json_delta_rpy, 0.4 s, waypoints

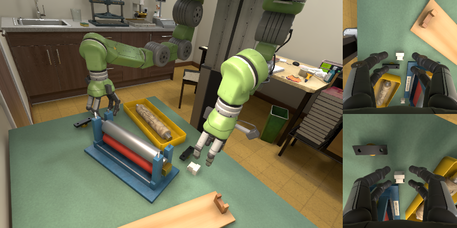R 587 -214 913, 0 9 -100, -100 -1 0, 39, tips 18 -28 147, 18 28 146, -18 28 146, -18 -28 147. L 555 213 967, 0 -8 -100, 100 1 0, 51, tips 18 34 146, 18 -34 146, -18 -34 146, -18 34 146. Base. Camera 955 312 1336, -72 -43 -54, -57 81 11

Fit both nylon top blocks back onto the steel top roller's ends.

{"right": {"position": {"x": 1.3, "y": 0.1, "z": -1.8}, "thumb": {"thumb_x": 0.0, "thumb_y": -0.2, "thumb_z": 0.1}, "index": {"index_x": 0.0, "index_y": -0.2, "index_z": 0.1}, "middle": {"middle_x": 0.0, "middle_y": 0.1, "middle_z": -0.1}, "ring": {"ring_x": 0.0, "ring_y": -0.5, "ring_z": -0.1}}, "left": {"position": {"x": 1.1, "y": -1.8, "z": -56.0}, "rotation": {"roll": 0.0, "pitch": -0.1, "yaw": 0.0}, "thumb": {"thumb_x": 0.0, "thumb_y": 0.1, "thumb_z": 0.0}, "index": {"index_x": 0.0, "index_y": -0.5, "index_z": 0.0}, "middle": {"middle_x": 0.0, "middle_y": -0.5, "middle_z": 0.0}, "ring": {"ring_x": 0.0, "ring_y": 0.1, "ring_z": 0.0}}, "base": {"forward": 0.0, "left": 0.1, "turn_left": 0.0}}
